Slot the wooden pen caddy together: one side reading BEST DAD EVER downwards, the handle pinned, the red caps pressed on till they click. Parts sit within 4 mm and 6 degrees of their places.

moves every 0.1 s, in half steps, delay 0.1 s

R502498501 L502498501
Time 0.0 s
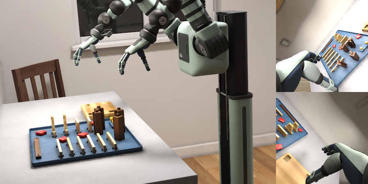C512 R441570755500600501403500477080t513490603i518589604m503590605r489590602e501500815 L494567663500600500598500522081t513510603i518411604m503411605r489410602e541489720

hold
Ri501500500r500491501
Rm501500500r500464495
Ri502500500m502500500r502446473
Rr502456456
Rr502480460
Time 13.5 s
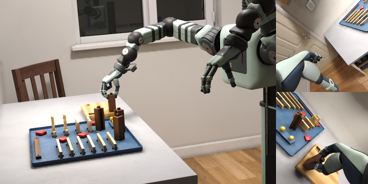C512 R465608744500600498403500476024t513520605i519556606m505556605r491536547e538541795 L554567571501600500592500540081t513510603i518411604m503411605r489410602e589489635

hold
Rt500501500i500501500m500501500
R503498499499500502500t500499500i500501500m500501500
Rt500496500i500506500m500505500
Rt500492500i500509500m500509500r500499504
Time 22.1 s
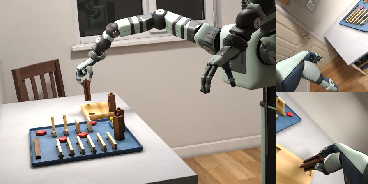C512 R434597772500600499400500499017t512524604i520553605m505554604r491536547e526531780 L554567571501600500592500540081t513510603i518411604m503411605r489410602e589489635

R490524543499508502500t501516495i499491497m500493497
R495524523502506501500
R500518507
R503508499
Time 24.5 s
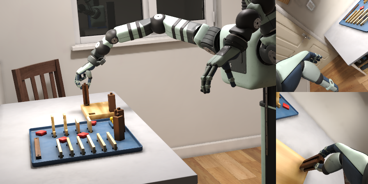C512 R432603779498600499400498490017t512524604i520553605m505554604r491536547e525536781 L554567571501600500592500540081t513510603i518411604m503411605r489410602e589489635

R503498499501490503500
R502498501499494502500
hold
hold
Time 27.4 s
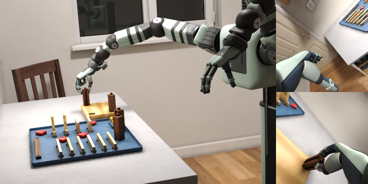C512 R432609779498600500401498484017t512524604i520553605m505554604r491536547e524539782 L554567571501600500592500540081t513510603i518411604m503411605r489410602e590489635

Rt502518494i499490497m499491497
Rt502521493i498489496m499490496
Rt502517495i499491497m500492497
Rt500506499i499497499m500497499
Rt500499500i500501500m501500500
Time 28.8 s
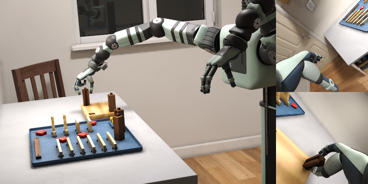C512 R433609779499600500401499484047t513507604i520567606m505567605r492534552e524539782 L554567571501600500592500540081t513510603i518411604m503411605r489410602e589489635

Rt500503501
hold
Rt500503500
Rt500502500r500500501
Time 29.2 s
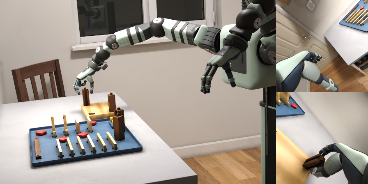C512 R433609779499600500401499484044t513511605i520567606m505568606r492533555e524539782 L554567571501600500592500540081t513510603i518411604m503411605r489410602e590489635

hold
R503494499
R503484499
R505472496
R511456481500498500500
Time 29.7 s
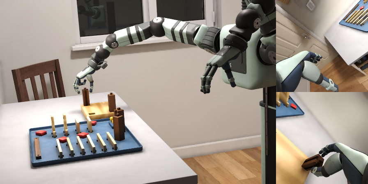C512 R433606779499600499401498484044t513511605i520567606m505568606r492533556e525538782 L554567571501600500592500540081t513510603i518411604m503411605r489410602e590489635

R520446460500494500500
R530448432500488500500
R538458408500484500500
R542468397500482500500
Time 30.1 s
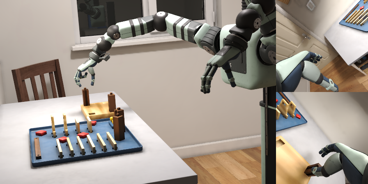C512 R438596764498600499403498475044t513511605i520567606m505568606r492533556e529531784 L554567571501600500592500540081t513510603i518411604m503411605r489410602e590489635

R543476392500480500500e505484496
R546482387501480498500e497486489
R546486387499480497500
R545490389498480499500
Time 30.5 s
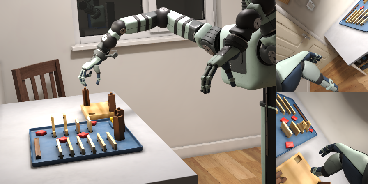C512 R447592740499600500408499461044t513511605i520567606m505568606r492533556e529528782 L554567571501600499592500540081t513510603i518411604m503411605r489410602e590489635

R545494389500482500500
R546494387500480500500
R545498389498480499500
R546500387498480499500
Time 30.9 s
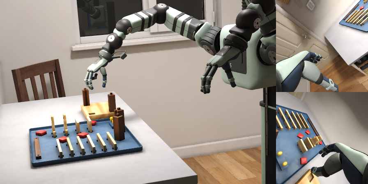C512 R456591716499600500415499448044t513511605i520567606m505568606r492533556e526523774 L554567571501600500592500540081t513510603i518411604m503411605r489410602e589489635

R546502387500480500500
R546504390500480500500e475488438
R546506390501480498500e474494435
R544510393501482498500
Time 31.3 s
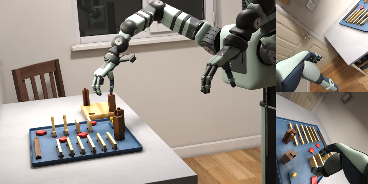C512 R465592691500600500424500435044t513511605i520567606m505568606r492533556e521519761 L554567570501600500592500540081t513510603i518411604m503411605r489410602e590489635

R543514392498482499500
R538516404498482499500
R535518416500484500500
R529520433499488502500
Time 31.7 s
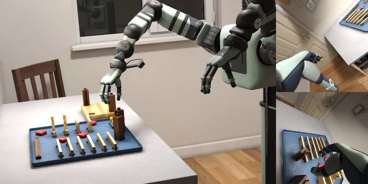C512 R473596669500600501433501426044t513511605i520567606m505568606r492533556e517519745 L554567570501600500592500540081t513510603i518411604m503411605r489410602e590489635

R521524454499492502500
R512524477498496499500
R504518493498498499500
R502510501
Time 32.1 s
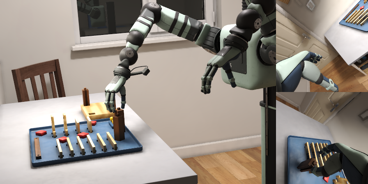C512 R476601662500600500436500423044t513511605i520567606m505568606r492533556e515521739 L554567570501600500592500540081t513510603i518411604m503411605r489410602e590489635

hold
hold
hold
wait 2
R500500504
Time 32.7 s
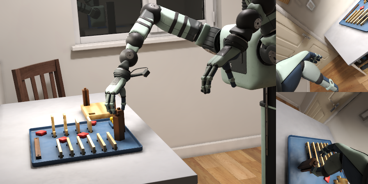C512 R476601662500600500436500423044t513511605i520567606m505568606r492533556e515521739 L554567570501600500592500540081t513510603i518411604m503411605r489410602e590489635

hold
hold
hold
R501504503
R498512503501500503500
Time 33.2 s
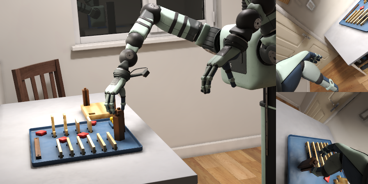C512 R475602662500600500436500423044t513511605i520567606m505568606r492533556e515522739 L554567570501600500592500540081t513510603i518411604m503411605r489410602e590489635

R498522503
R499530502
R501526503
R502520501
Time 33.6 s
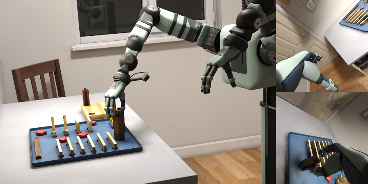C512 R475607663499600500436500423044t513511605i520567606m505568606r492533556e513525739 L554567570501600500592500540081t513510603i518411604m503411605r489410602e590489635

R503512499
R502508501
R503504502
hold
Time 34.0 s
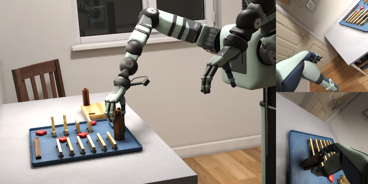C512 R475610663499600500436500423044t513511605i520567606m505568606r492533556e513526738 L554567570501600500592500540081t513510603i518411604m503411605r489410602e590489635

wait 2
R502500501t500503500i500496500m500496500
Rt500505500i500495500m500494500
Ri500495500
Rt500504500i500494500m500494500
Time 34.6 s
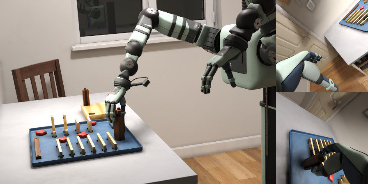C512 R475610663499600500436500423037t513514605i520564606m505563606r492533556e513526738 L554567570501600500592500540081t513510603i518411604m503411605r489410602e590489635

Rt500504500i500494500m500494500
Rt500504500i500494500m500494500
Rt500505500i500494500m500494500
Rt500505500i500494500m500494500
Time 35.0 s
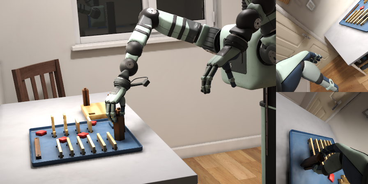C512 R475610663499600500436500423026t513518605i520557606m505557606r492533556e513526738 L554567570501600500592500540081t513510603i518411604m503411605r489410602e590489635

R502498501t499500500i500494500m500499500
R502488501t500506499i499497499m500497499
R501472503t501516496i499494498m499493497r500500498
R500450504t503526492i498491496m499489495e508482510
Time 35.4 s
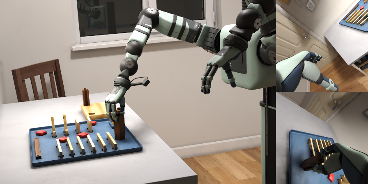C512 R475609663499600500436500423022t513519605i520553606m505554606r492533556e513524739 L554567570501600500592500540081t513510603i518411604m503411605r489410602e590489635

R497430512500502500500t502525490i498488495m499488494r500500497e515472518
R490416531500506500500t502524491i498486495m500486494e521462527
R481410550500512500500r500500498e525462539
R469424573500518500500r500500498e524472550
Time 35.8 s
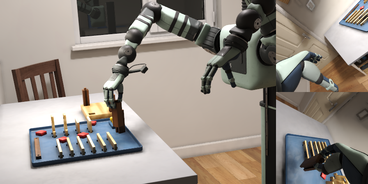C512 R473593668499600500434499425016t513523604i520552605m506553605r492533553e518516746 L554567570501600500592500540081t513510603i518411604m503411605r489410602e590489635

R462442589500522500500m499487494r500500498e521484557
R457464600500524500500
R456482607502524501500r500500498
R456496607502524501500
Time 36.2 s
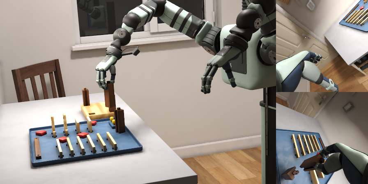C512 R464582688499600500422499438016t513523604i520552605m507552605r492533550e523515759 L554567570501600500592500540081t513510603i518411604m503411605r489410602e590489635

R456506607500526500500
R457516605500526500500r500501498
R457524605500526500500e503530542
R458530599500524500500e500534535
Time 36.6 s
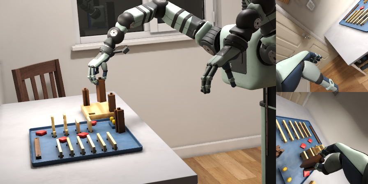C512 R454585712500600500411500454016t513523604i520552605m507552605r492534548e525519770 L554567570501600500592500540081t513510603i518411604m503411605r489410602e590489635

R460538595500522500500
R466542587502520501500i498488496r500501499
R471540571502518501500
R479538553500514500500
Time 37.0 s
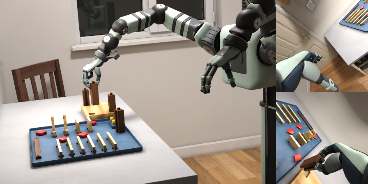C512 R446594732500600500405500469016t513523604i520552605m507552605r492535547e525526776 L554567571501600500592500540081t513510603i518411604m503411605r489410602e590489635

R488536535500508500500
R494528517502504501500
R500520504
R503510499499502502500
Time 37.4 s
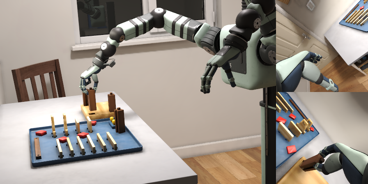C512 R443602739500600500403500475016t513523604i520552605m507552605r492535547e524529777 L554567571501600500592500540081t513510603i518411604m503411605r489410602e590489635

hold
hold
R504496498
hold
hold
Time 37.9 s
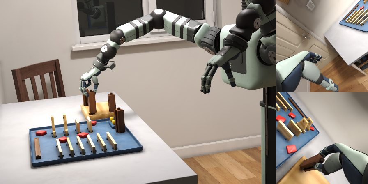C512 R443603739500600500403500475016t513523604i520552605m507552605r492535547e524530777 L554567571501600500592500540081t513510603i518411604m503411605r489410602e590489635

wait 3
R501500498500504500500
R499502497499508502500
R499502497499506502500
R501502498500502500500
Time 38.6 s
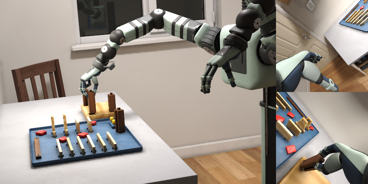C512 R443603738499600499402499479016t513523604i520552605m507552605r492535547e524530776 L554567571501600500592500540081t513510603i518411604m503411605r489410602e590489635

R501504498
R503506499
R503504499
R503504499
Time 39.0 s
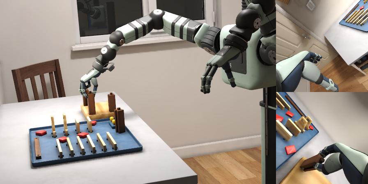C512 R442605738499600500402499479016t513523604i520552605m507552605r492535547e523530776 L554567571501600500592500540081t513510603i518411604m503411605r489410602e590489635

hold
R503500499
hold
hold
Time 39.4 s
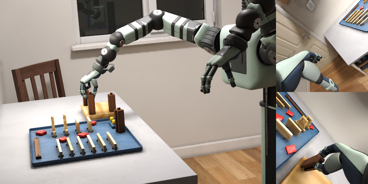C512 R442605738499600500402499479016t513523604i520552605m507552605r492535547e523530776 L554567571501600500592500540081t513510603i518411604m503411605r489410602e590489635

hold
Rt503524491r500501500
hold
R506496499
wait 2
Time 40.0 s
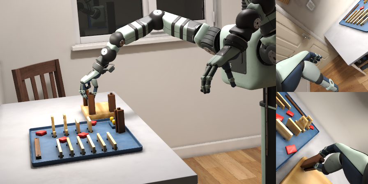C512 R443605738499600500402499479016t514523604i520552605m507552605r492536547e523530776 L554567571501600500592500540081t513510603i518411604m503411605r489410602e590489635

hold
R503506499
R503512499498500499500
R503514499
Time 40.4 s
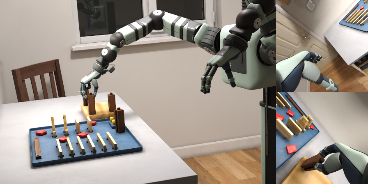C512 R443607738500600499402499479016t514523604i520552605m507552605r492536547e523531776 L554567571501600500592500540081t513510603i518411604m503411605r489410602e590489635

R503510499
hold
hold
hold
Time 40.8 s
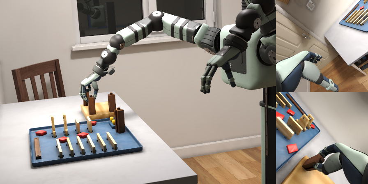C512 R443608738500600499402500479016t514523604i520552605m506552605r492536547e522532776 L554567571501600500592500540081t513510603i518411604m503411605r489410602e590489635

R504498498t502520493i498490496m498490496
Rt501508498i499496499m499496499
R503498499t500499500i500501500m501500500
Rm501501500
Ri500501500
Rt500499500i500501500m500501500
Rt500498500i500503500m500503500
Rt500494500i500508500m500507500r500499502
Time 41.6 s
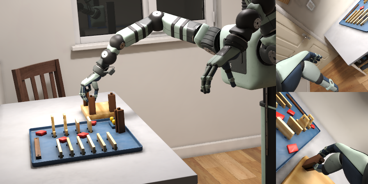C512 R443608738500600499402500479020t513521604i520554606m507554605r492536547e522532776 L554567571501600500592500540081t513510603i518411604m503411605r489410602e590489635

Rt500490500i500510500m499510500r500499504
Rt500486500i500511500m499511500r500499504
Rt499486500r500499505
Rt499487500m499504500r500499504
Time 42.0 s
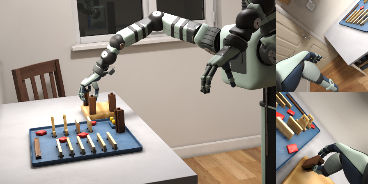C512 R442609738500600499402500479040t513512604i520565606m506565605r492535551e522532776 L554567571501600500592500540081t513510603i518411604m503411605r489410602e590489635

Rt499497500r500499504
Rt500504500
Rt500507500
hold
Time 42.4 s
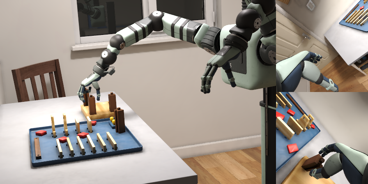C512 R443608738500600499402500479048t512507604i520567605m505568605r492534555e522532776 L554567571501600500592500540081t513510603i518411604m503411605r489410602e590489635

hold
hold
R503486499
R504472498500502500500
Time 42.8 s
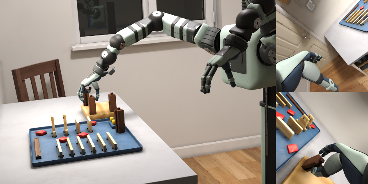C512 R443608738500600499402500479044t513511604i520567605m505568605r492534555e523531776 L554567571501600500592500540081t513510603i518411604m503411605r489410602e590489635

R510456487500508500500
R517446475500514500500
R530446455500526500500
R541454436500538500500e488462450
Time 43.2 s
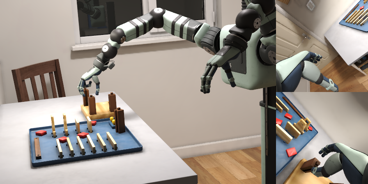C512 R445599735500600498401500488044t512511604i520567605m505568605r492534555e524525773 L554567571501600500592500540081t513510603i518411604m503411605r489410602e590489635

R548468426503544499500e480464429
R550480423501548498500e478464409
R550488423500548500500
R549494424500546500500
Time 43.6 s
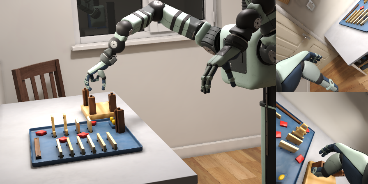C512 R455592719500600500402500522044t512511604i520567605m505568605r492534555e520517755 L554567570501600500592500540081t513510603i518411604m503411605r489410602e589489635

R550498425498548499500e495474375
R550502425498548499500e511472364
R551506428500548500500e522480361
R550510430501546498500e529494368
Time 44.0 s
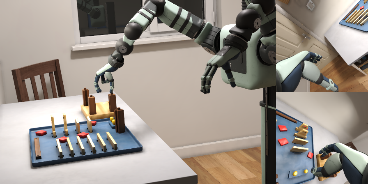C512 R465592702500600500416500555044t512511604i520567605m505568605r492534555e521511727 L554567570501600500592500540081t513510603i518411604m503411605r489410602e590489636

R545514438501540498500e532506383
R537518448500534500500e529514403
R530524459500528500500e523520425
R523526470498520499500e517522442
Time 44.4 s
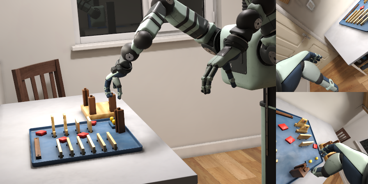C512 R474596688500600501436499577044t512511604i520567605m505568605r492534555e528514705 L555567570500600500592500540081t513510603i518411604m503411605r489410602e590489635

R514524485498510499500e509518466
R504518498e503512483
R501510503
R502502504500500500500
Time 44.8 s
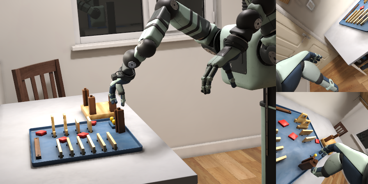C512 R476601685500600500442500581044t512511604i520567605m505568605r492534555e529516701 L555567570501600500592500540081t513510603i518411604m503411605r489410602e590489636

hold
hold
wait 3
R499500506
hold
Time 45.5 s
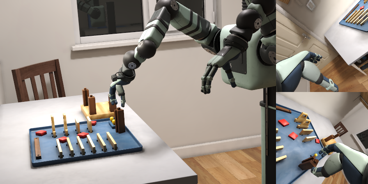C512 R476601685500600500442500581044t512511604i520567605m505568605r492534555e529516701 L554567570500600500592500540081t513510603i518411604m503411605r489410602e590489635

hold
hold
R500504504
R498512508502502501500
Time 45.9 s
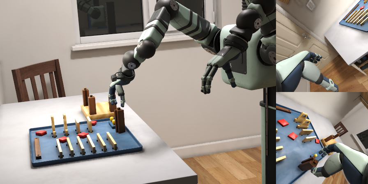C512 R475602686500600500442500581044t512511604i520567605m505568605r492534555e529516701 L555567570500600500592500540081t513510603i518411604m503411605r489410602e590489635

R499522509
R500528507
R501528506
R502524504
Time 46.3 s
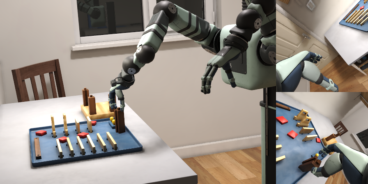C512 R475608687500600501443499582044t512511604i520567605m505568605r492534555e527519700 L554567570501600500592500540081t513510603i518411604m503411605r489410602e590489635

R501514503
R501508503
hold
hold
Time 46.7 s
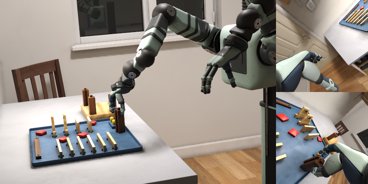C512 R475610687500600501443499582044t512511604i520567605m505568605r492534555e526521700 L554567570500600500592500540081t513510603i518411604m503411605r489410602e590489635

hold
R502500501t500503500i499496500m500496500
Rt500505500i499495500m500495500
Ri500495500m500495500
Rt500504500i500495500m500495500
Rt500504500i500494500m500495500
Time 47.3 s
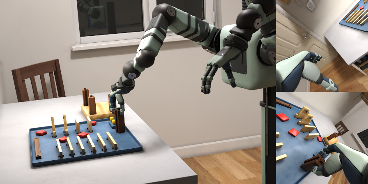C512 R475610687500600501443499582035t513515604i520562606m505563605r492534555e526521700 L554567570500600500592500540081t513510603i518411604m503411605r489410602e590489635

Rt500504500i500494500m500494500
Rt500504500i500494500m500494500
Rt500504500i500494500m500494500
R502498504t500501500i500498500m500499500
